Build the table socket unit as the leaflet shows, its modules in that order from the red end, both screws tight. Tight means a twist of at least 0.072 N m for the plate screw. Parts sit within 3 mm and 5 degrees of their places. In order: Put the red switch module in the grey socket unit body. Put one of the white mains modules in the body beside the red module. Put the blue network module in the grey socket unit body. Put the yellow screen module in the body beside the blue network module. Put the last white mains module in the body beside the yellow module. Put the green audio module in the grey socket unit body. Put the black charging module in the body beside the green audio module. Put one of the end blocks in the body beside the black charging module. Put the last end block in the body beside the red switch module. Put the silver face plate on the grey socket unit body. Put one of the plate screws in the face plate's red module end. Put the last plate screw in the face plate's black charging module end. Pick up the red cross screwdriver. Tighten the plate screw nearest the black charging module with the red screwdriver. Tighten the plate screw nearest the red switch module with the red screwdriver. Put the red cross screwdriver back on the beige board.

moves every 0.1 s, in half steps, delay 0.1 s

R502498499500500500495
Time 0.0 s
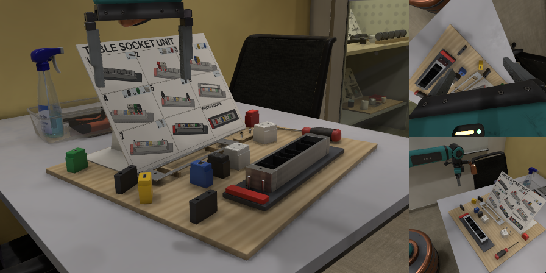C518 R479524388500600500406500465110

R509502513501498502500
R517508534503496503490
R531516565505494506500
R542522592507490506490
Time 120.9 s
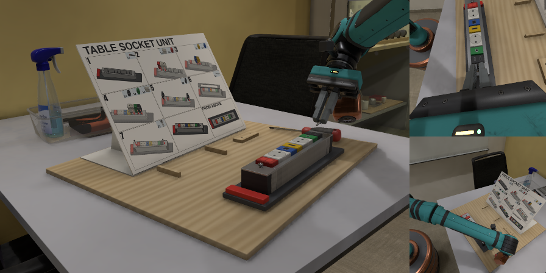C518 R562561463456571446417490554008

R499494498548438548500
R499496498550436548500
R499496498551436546500
R499496496551436546500
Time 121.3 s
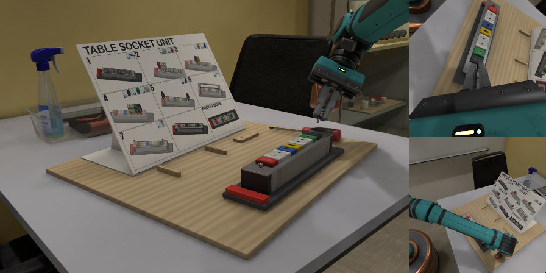C518 R562559463454573450412454512008

R499494498552436544500
R499496498552434542500
R499496498552434542500
R497496497553434541500
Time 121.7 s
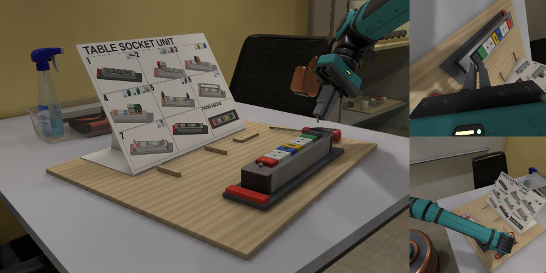C518 R562559462453575454434435462008

R499496498553432541500
R499494498553432539500
R499494496553432539500
R499494496554432537500
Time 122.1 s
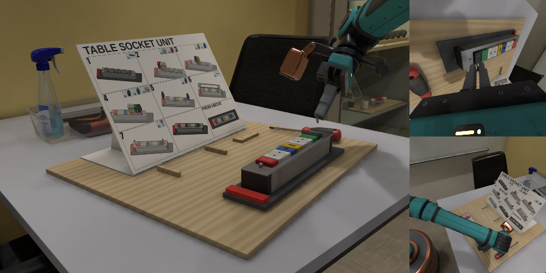C518 R562559462451577459475443422008

R499496498554430537500
R499498498552430534500
R499500498551432532500
R497504497548438529500
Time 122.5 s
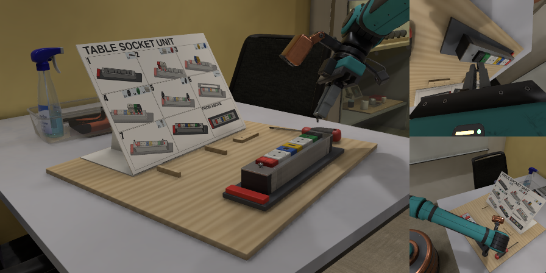C518 R562558462450579464523472407008

R499518498536454521500
R499532498519474512500
R499528498507490504500
R499514498
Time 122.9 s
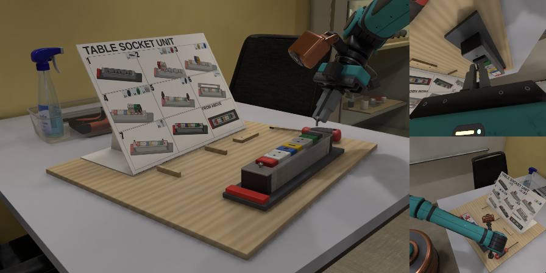C518 R562562462449579467553498415008

hold
hold
R501496498502500501500
hold
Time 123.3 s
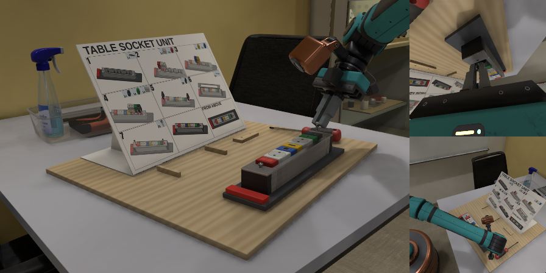C518 R562564462449580467553499416008

hold
R499502498
R499506498
R499508498
